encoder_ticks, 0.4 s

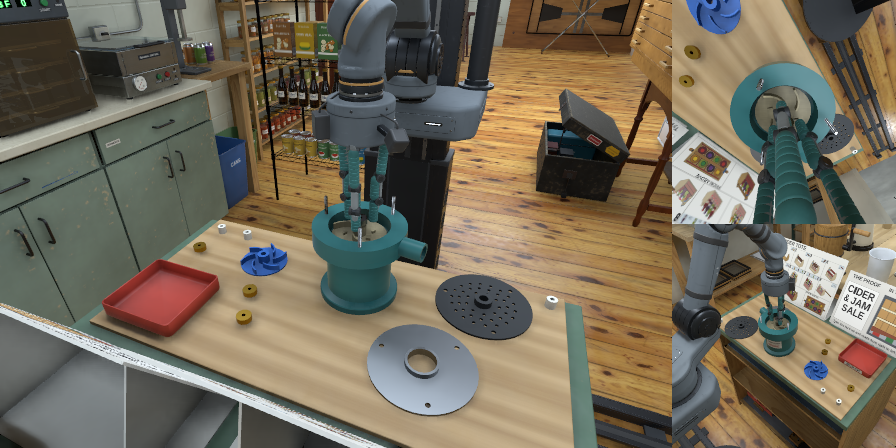R joints -21 21 21 119 -12 46 72, 521 58 987, 0 0 -100, -99 -10 0, 33. Torso joints 807. Base. Camera 1078 255 1334, -78 -34 -52, -38 92 -2
1805,2291,2291,3402,1915,2569,2869,33,807,0,0,2048

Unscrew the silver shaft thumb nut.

1873,2191,2283,3413,1915,2567,2459,17,807,0,0,2048
